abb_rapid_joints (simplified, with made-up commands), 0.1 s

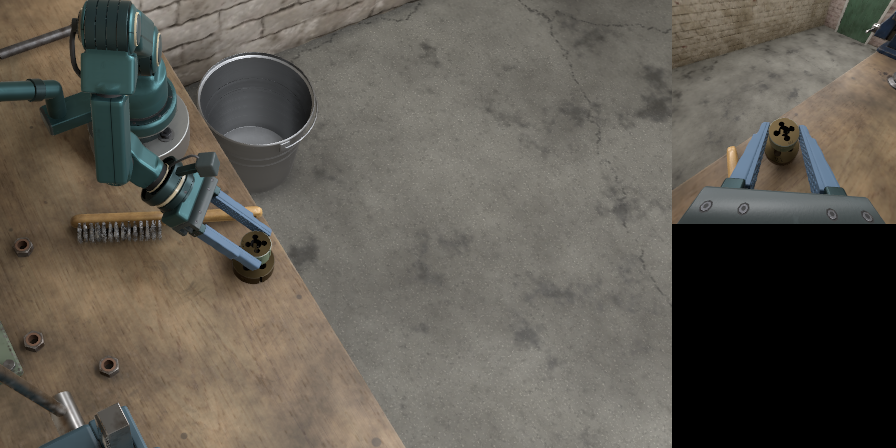R joints 30 29 135 92 50 20, 273 50 60, 55 57 -61, 72 -70 0, 41. Camera 859 -317 1276, -40 34 -85, 50 86 11
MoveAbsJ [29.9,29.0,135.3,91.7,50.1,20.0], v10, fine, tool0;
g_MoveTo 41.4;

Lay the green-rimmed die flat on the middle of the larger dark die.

MoveAbsJ [31.1,34.5,135.6,94.9,50.7,12.6], v300, fine, tool0;
g_MoveTo 31.0;
